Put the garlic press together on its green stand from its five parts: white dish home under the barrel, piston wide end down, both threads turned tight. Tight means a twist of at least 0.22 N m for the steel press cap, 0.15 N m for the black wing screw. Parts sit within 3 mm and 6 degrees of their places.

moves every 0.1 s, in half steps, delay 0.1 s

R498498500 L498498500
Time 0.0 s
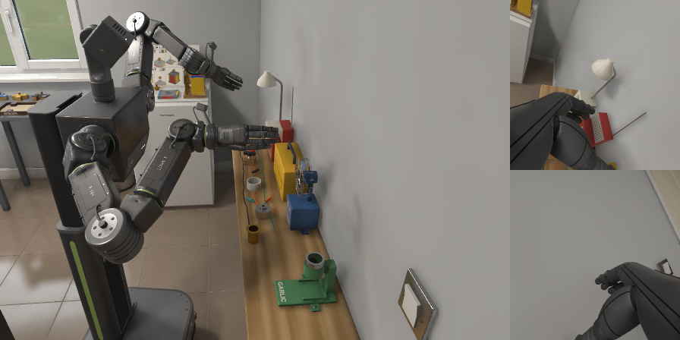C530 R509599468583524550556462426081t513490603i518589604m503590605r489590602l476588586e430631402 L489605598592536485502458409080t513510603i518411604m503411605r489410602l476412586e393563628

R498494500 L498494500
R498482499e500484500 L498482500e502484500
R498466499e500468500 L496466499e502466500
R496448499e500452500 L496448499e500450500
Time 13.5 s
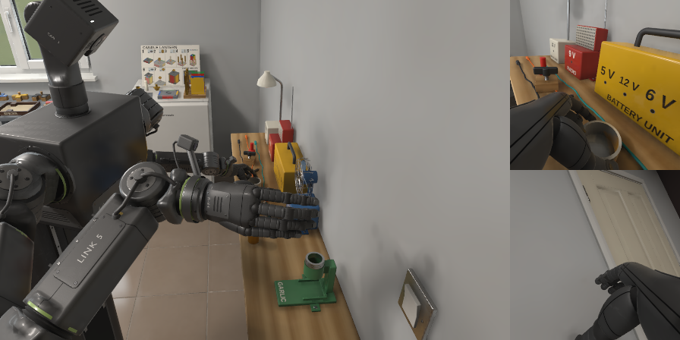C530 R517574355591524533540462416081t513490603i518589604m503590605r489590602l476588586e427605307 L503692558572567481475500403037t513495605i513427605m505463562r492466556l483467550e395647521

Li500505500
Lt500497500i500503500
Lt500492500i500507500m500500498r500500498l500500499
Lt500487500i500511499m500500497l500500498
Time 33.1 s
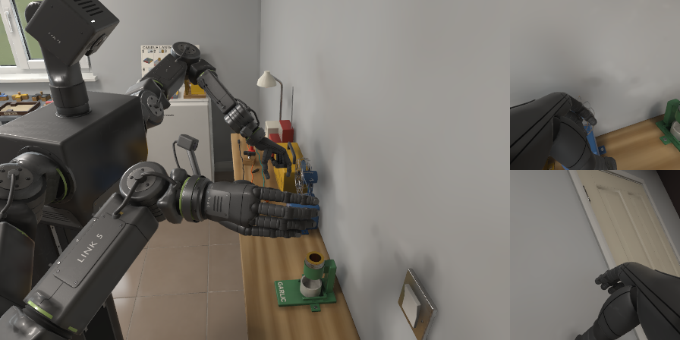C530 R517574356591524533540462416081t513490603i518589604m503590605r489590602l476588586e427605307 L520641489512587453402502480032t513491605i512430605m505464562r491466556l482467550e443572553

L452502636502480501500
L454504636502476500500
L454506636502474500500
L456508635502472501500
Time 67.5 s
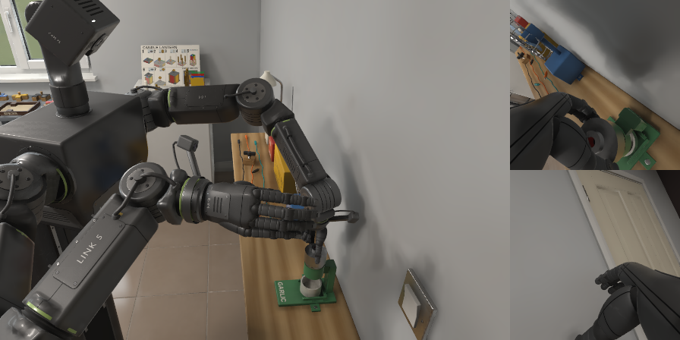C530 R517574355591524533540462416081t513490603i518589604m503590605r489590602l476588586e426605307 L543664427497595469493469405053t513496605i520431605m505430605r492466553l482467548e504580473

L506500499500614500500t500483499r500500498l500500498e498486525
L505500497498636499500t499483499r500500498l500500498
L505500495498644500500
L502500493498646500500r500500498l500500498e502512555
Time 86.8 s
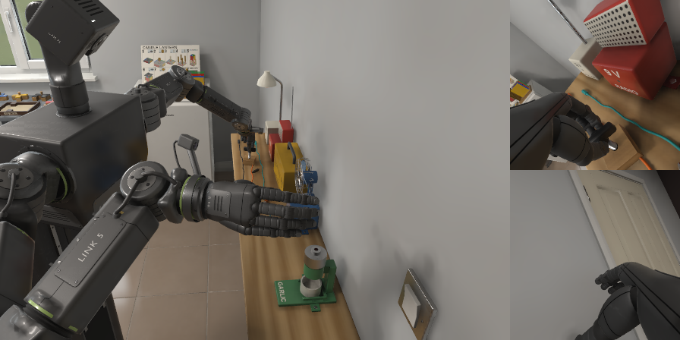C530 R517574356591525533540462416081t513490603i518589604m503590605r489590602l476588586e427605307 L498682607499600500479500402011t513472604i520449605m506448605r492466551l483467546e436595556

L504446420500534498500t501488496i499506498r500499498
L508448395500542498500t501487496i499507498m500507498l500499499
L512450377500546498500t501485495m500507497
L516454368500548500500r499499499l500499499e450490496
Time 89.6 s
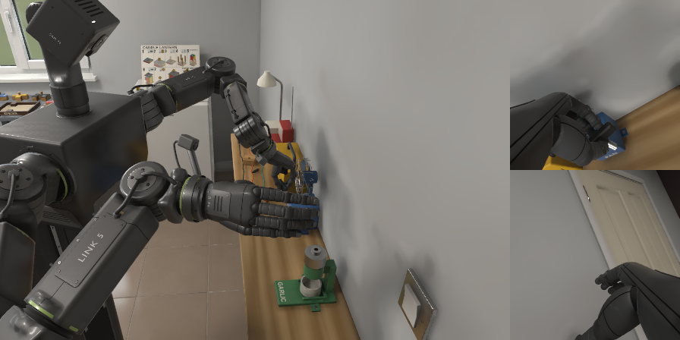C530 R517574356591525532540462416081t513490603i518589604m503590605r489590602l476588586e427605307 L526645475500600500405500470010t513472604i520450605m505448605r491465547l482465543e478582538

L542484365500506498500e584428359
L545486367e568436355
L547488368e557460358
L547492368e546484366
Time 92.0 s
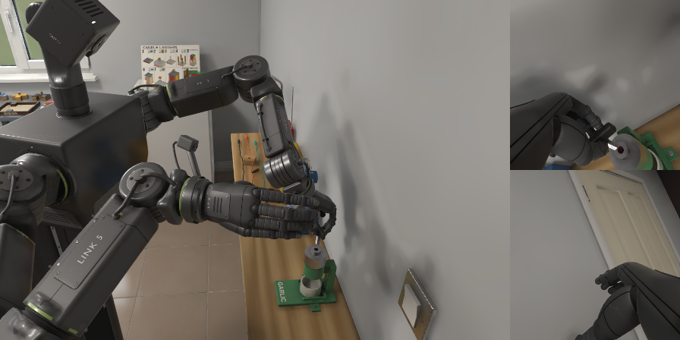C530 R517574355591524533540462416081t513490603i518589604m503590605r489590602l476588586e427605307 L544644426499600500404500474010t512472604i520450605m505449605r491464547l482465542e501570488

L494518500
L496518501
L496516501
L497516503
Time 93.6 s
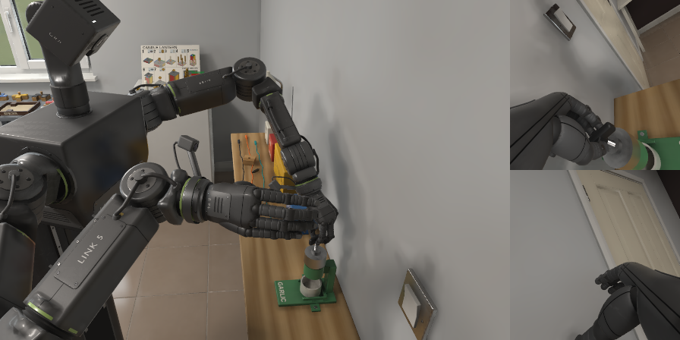C530 R517574355591525533540462416081t513490603i518589604m503590605r489590602l476588586e426605307 L542650426501600502439499579010t512472604i520450605m505448605r491464547l482465542e498577507

hold
hold
hold
hold
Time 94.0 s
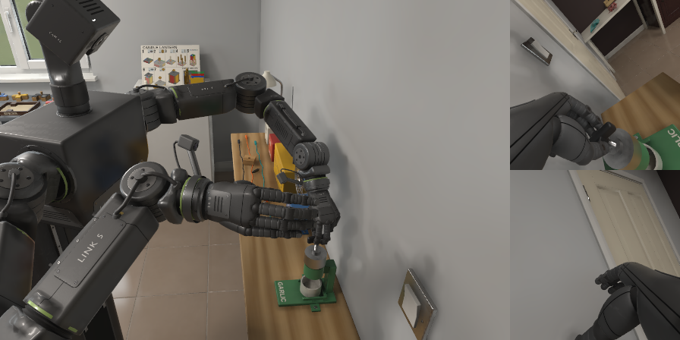C530 R517574355591524533540462416081t513490603i518589604m503590605r489590602l476588586e426605307 L543650426502600499473501596010t513472605i520450605m505449605r491464547l482465542e498587510

hold
L499498502500502500500t500491498i499504499m500505498
Lt500499500i500501500m500501500
Lt500501500i500499500m500499500
Lt500502500i500499500m500499500
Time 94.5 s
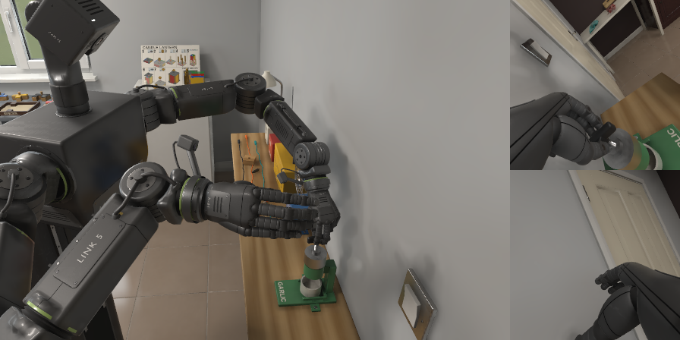C530 R517574355591524533540462416081t513490603i518589604m503590605r489590602l476588586e426605307 L543650426502600499474501597011t513472605i520450605m505449605r491464547l482465542e498587510

L496500501t500502500i500498500m500498500
Lt500502500i500497500m500497500
L498498499t500507499i500492499m500492499r500501502l500501502
L500498498t500512500i500488500m500488500r500501503
L500496494t500516500i500484500m500484500r500502506l501502505
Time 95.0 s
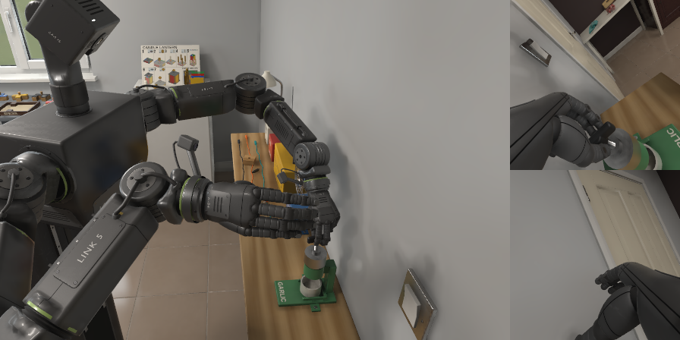C530 R517574355591524533540462416081t513490603i518589604m503590605r489590602l476588586e426605307 L543650426502600499475501597019t513476605i520445605m505444605r491464547l482465543e498587510

L502496491t500513500i500487500r500500504l500500503
L508496492r500500502l500501502
L515496492i500497500r500500502l500500501
L526496489l500500501
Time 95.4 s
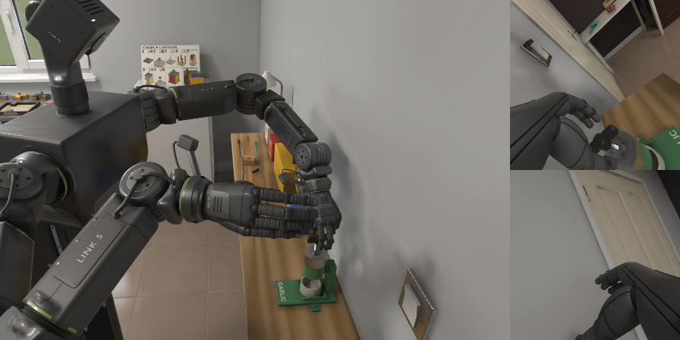C530 R517574355591524533540462416081t513490603i518589604m503590605r489590602l476588586e426605307 L544650425502600499474501597050t513492605i520429605m505429605r492465552l482466547e499587508

L535498483l500500501
L534500471r500500502l500500501
L522500457l500500501
L502500452l501500501
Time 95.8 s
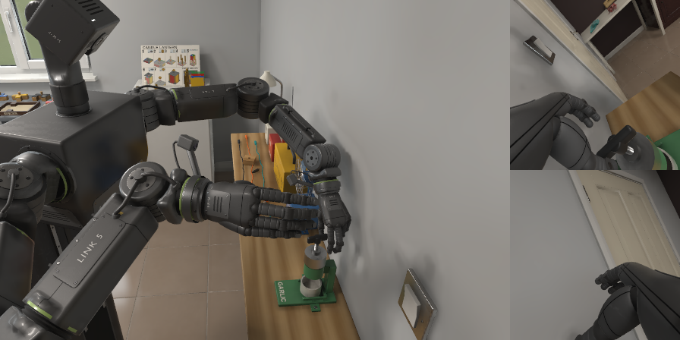C530 R517574355591524533540462416081t513490603i518589604m503590605r489590602l476588586e426605307 L549650422502600499475501597052t513493605i520428605m505428605r492466554l481467548e501589503

L482500453498498499500r500501501
L462500466t500497500l501500501
L450498482t501496500e499478502
L450498505500500500500e494478518
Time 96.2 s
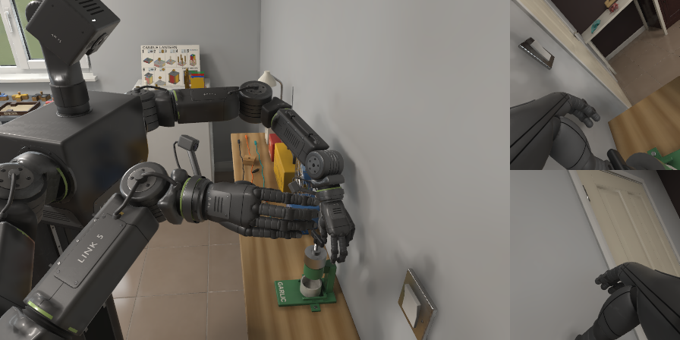C530 R517574355591524533540462416081t513490603i518589604m503590605r489590602l476588586e426605307 L549650415502600499474502597054t511495604i520428605m505428605r492466555l482467549e502589498

L453498524
L467500539t503500500
L486500551t503502500
L508500549t502503500
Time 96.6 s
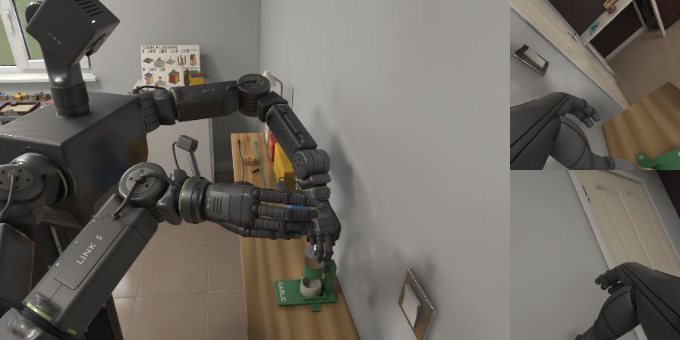C530 R517574355591524533540462416081t513490603i518589604m503590605r489590602l476588586e426605307 L541650416502600499474502597049t512489604i520428605m505428605r492467556l482467550e501586503

L527500543t501504500
L541502525t499504500
L547502507t498504500
L543500483t497503500
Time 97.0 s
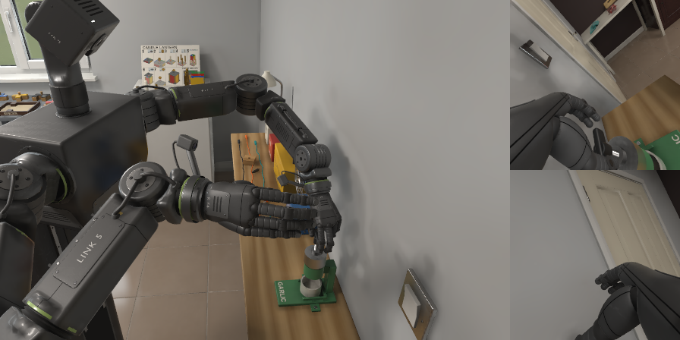C530 R517574355591524533540462416081t513490603i518589604m503590605r489590602l476588586e426605307 L544650423502600499474502597051t516492604i520428605m505428605r492467556l482467550e499588507

L532500465
L513500455t496500500e514502451
L494500452t497498500e510492458
L471500460t498497500e506490476
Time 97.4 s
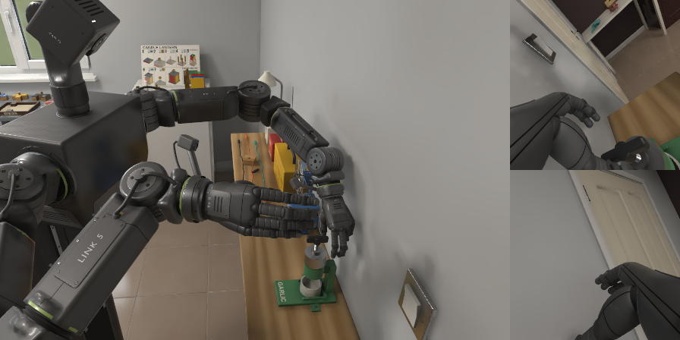C530 R517574356591524533540462416081t513490603i518589604m503590605r489590602l476588586e426605307 L550651419502600499474502597056t513497604i520428605m505428605r492467556l482467550e502590501

L458498472t499495500e502488491
L449498492t501495501e497484511
L449498511t503496501
L458500531t505498501
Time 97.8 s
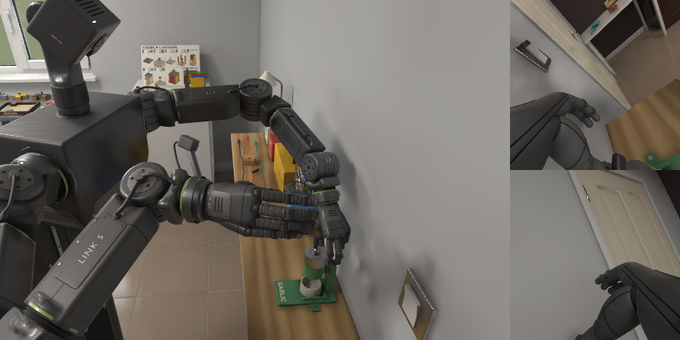C530 R517574355591524533540462416081t513490603i518589604m503590605r489590602l476588586e426605307 L545651414502600499474502597052t508493604i520428605m505428605r492467556l482467550e502587498

L475500546t505500500
L497500552t504502500
L517500549t503503500
L534502535t501505500
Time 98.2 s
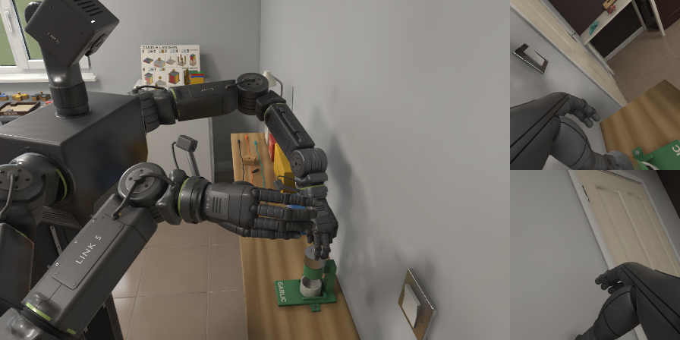C530 R517574355591524533540462416081t513490603i518589604m503590605r489590602l476588586e426605307 L540651419502600499474502597048t514489605i520428605m505428605r492467556l482467550e500586505

L546502517t499505499
L546502494
L539500474t497503499
L523498459t496501500e516506449
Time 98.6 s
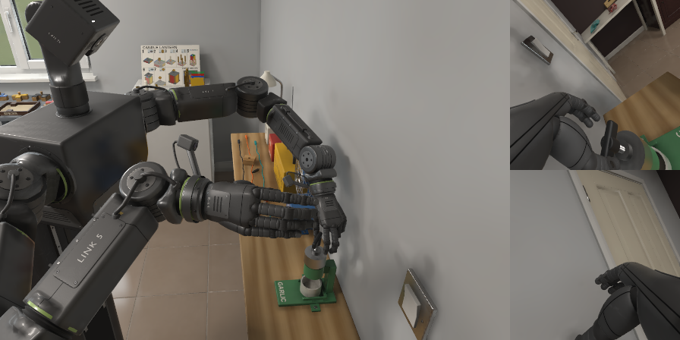C530 R517574356591524533540462416081t513490603i518589604m503590605r489590602l476588586e426605307 L546651424502600499474502597052t516493605i520428605m505428605r492467556l482467550e500589505

L506498451t496499500e512494451
L484498454t497497500e510492465
L466498463t498495500e504490483
L452500483t500494500e499484502
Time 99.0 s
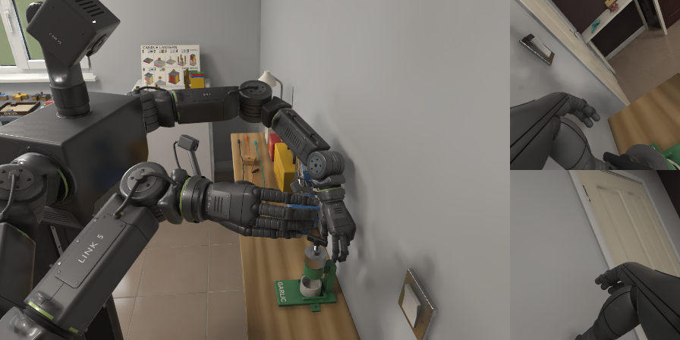C530 R517574355591525533540462416081t513490603i518589604m503590605r489590602l476588586e427605307 L550651416502600499474502597057t511498604i520428605m505428605r492467556l482467550e502589498

L447500501
L452500523t504496501
L464500538t505499501
L486500549t505501501
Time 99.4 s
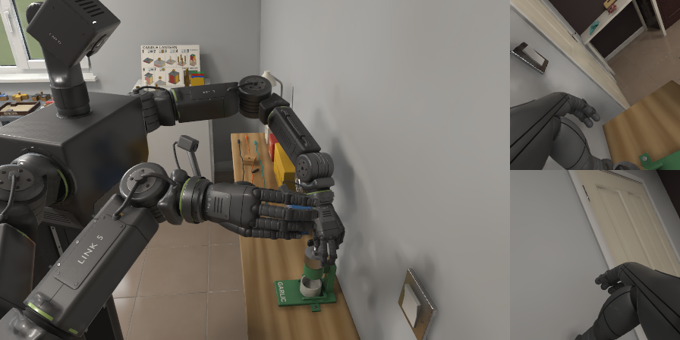C530 R517574355591524533540462416081t513490603i518589604m503590605r489590602l476588586e426605307 L542651415502600499474502597049t509490604i520428605m505428605r492467556l482467550e502586500

L505502552t504505501
L526502545t503508500
L541502531t500509500
L548500509t498508500
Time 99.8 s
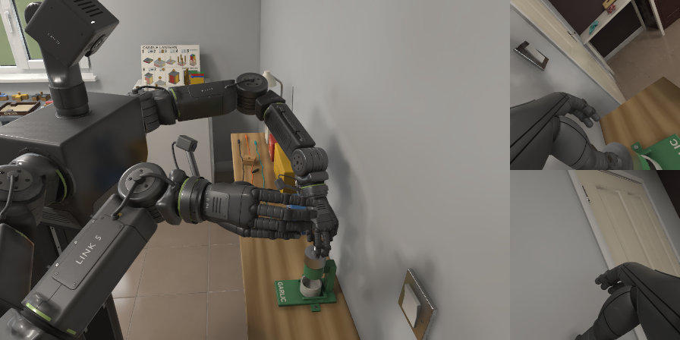C530 R517574355591524533540462416081t513490603i518589604m503590605r489590602l476588586e426605307 L542652422502600499474502597047t517488605i520428605m505428605r492467556l482467550e500587506

L547500488t495507500
L535500468t493504499
L521500460t492500499
L508500465t492496499e509498463
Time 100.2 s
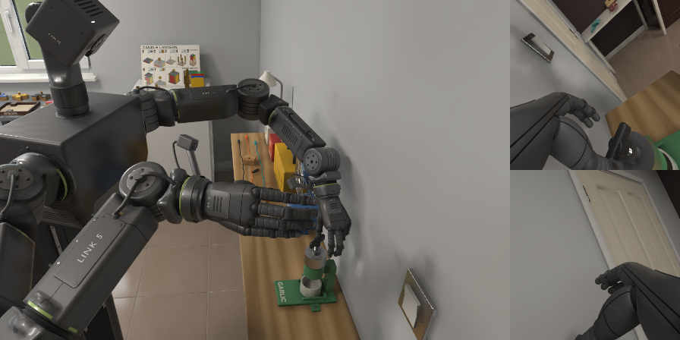C530 R517574356591524533540462416081t513490603i518589604m503590605r489590602l476588586e427605307 L549652421502600499474502597059t518499605i520428605m505428605r492467556l482467550e501590502

L501498479t494493500
Lt497493500
Lt499492500
Lt501491500
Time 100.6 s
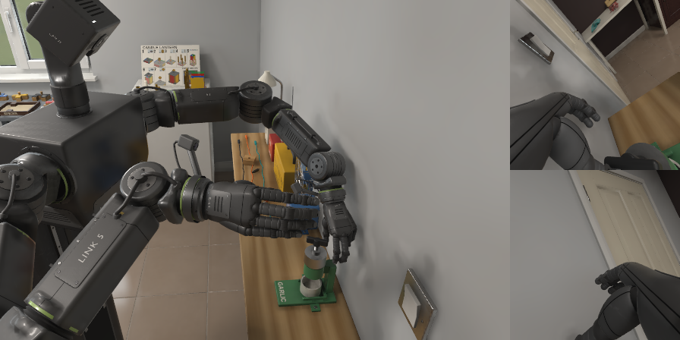C530 R517574356591524533540462416081t513490603i518589604m503590605r489590602l476588586e427605307 L551652417502600499474502597058t509499604i520428605m505428605r492467556l482467550e502589498

Lt502491500
Lt503491500
Lt504491501
Lt504491501
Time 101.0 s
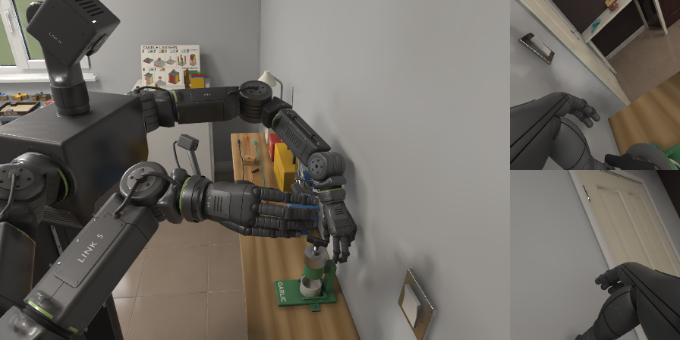C530 R517574356591524533540462416081t513490603i518589604m503590605r489590602l476588586e427605307 L551652417502600499474502597055t509496604i520428605m505428605r492467556l482467550e502589498

hold
Lt504492500
hold
hold
